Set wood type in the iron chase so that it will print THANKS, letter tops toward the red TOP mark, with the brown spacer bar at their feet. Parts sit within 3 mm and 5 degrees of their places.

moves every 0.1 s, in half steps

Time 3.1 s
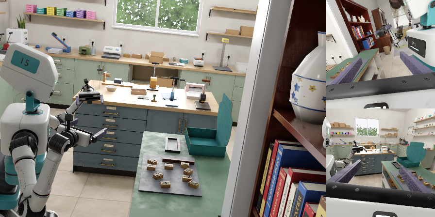C517 R435636603524507597596513475128e394703539 L411653727523508403403510478128e351707784

hold
R500496500 L500496500
R500488500e500488500 L500488500e500488500
R500474500e500474500 L500474500e500474500
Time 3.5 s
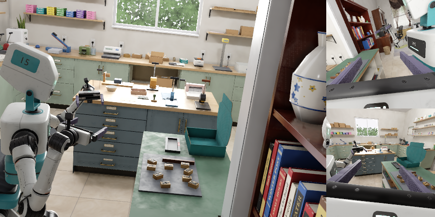C517 R435635603524507597596514475128e394701539 L411651727523508403403510478128e351706784

R500462500e500464500 L500462500e500462500
R500454500e501454497 L500454500e503456501
R500452500e500452496 L500452500e504454503
R500456500e501456497 L500456500e501458502
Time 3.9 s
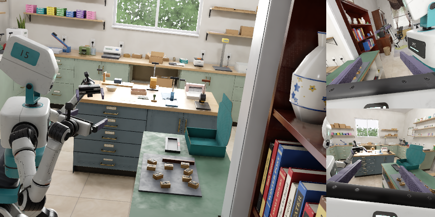C517 R435626603524507597596513475128e394692539 L411642727523508403403510478128e352697785

R500460500e500460500 L500460500e500460500
R500460500e500460500 L500460500e500460500
R500462500e501462502 L500462500e499462498
R500462500e501462502 L500462500e499460498
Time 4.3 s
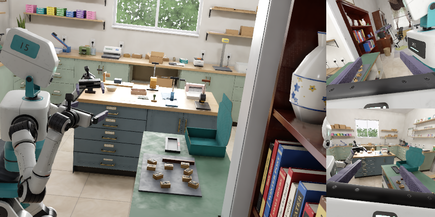C517 R435616603524507597596513475128e394683539 L411632727523508403403510478128e352688785

R500458500e500458500 L500458500e500458500
R500458500e499458498 L500458500e500458500
R500460500e500460500 L500460500e500460500
R500460500e500462500 L500460500e500460500
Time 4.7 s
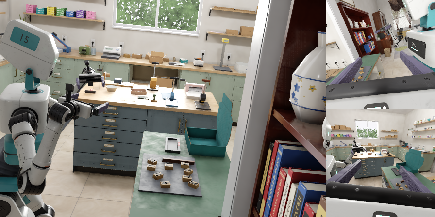C517 R435607603524507597596513475128e394674539 L411623727523508403403510478128e352679785

R500462500e501462502 L500462500e500462500
R500462500e500462500 L500462500e500462500
R500464500e500464500 L500464500e500462500
R500470500e499470503 L500470500e496466497
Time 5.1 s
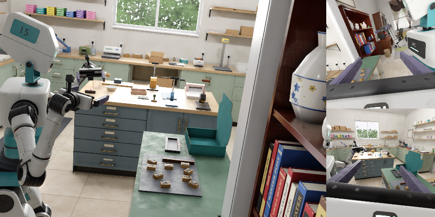C517 R435598603524507597596513475128e394666539 L411615727523508403403510478128e352671785

R500482500e499482507 L500482500e494478496
hold
hold
hold
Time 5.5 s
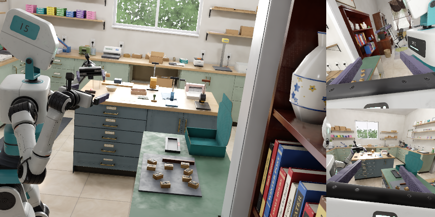C517 R435597603524507597596513475128e394664540 L411613727523508403403510478128e351668784

hold
L500498500
B500500498
B500500492
B500500481
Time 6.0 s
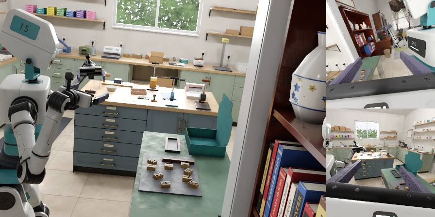C517 R435597602525507597596513474128e393663539 L411613727522508403403510479128e352668784

B500500470
B500500459
R499500498 B500500450
L502500499 B500500442
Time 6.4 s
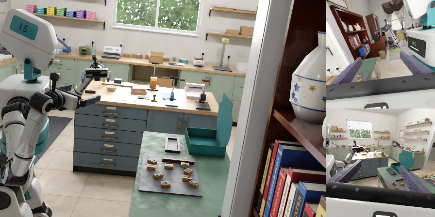C517 R429597593534507594593513465128e378663533 L418613719513508401401510488128e367668781

R499500498 B500500435
B500500429
L499498498 B500500425
B500500423
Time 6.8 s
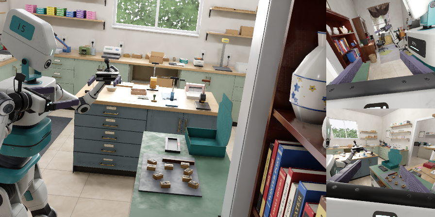C517 R411597573555507583582513444128e351664527 L430613698489508401401510511128e392668771

B500500422
L500500500500500500500 B500500423
B500500425
B500500430
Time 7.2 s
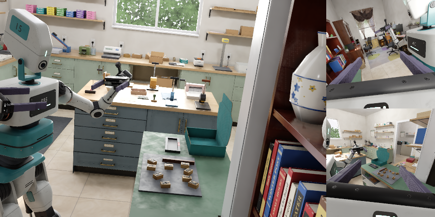C517 R389597557573507568567513427128e320664526 L437613674466508406407510534128e418668755

B500500436
B500500443
L501500502 B500500451
B500500460
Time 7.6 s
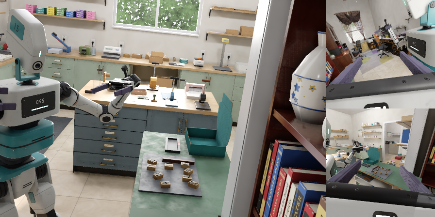C517 R371597549584507554553513416128e297664531 L438613656450508414414510550128e434668739

B500500471
L501500502 B500500482
R503498501
L501500502
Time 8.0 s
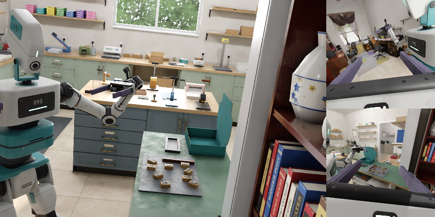C517 R364597547587507549547513413128e290663534 L438613650445508417417510556128e438668733

hold
hold
hold
hold
B506500500
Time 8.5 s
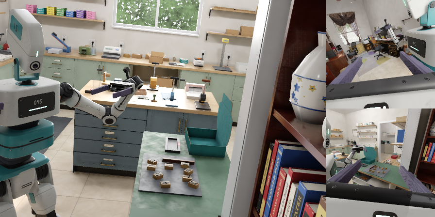C517 R365597548587507549548513413128e290663533 L438613650445508417417510555128e438668733

B516500500
B527500500
B537500499
B547500499
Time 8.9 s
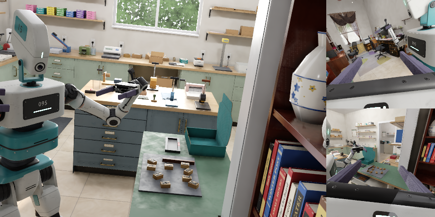C517 R373597542587507549548513413128e299663528 L447613645445508417417510555128e447668727

B554500499
B560500500
B564500499
B566500499
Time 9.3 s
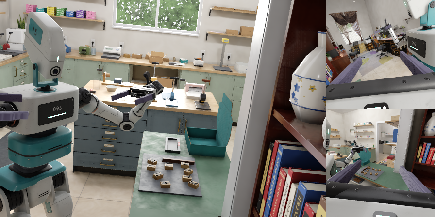C517 R392597530587507549547513413128e320663514 L465613633445508417417510555128e469668713

B566500499
B564500499
B560500499
B554500500
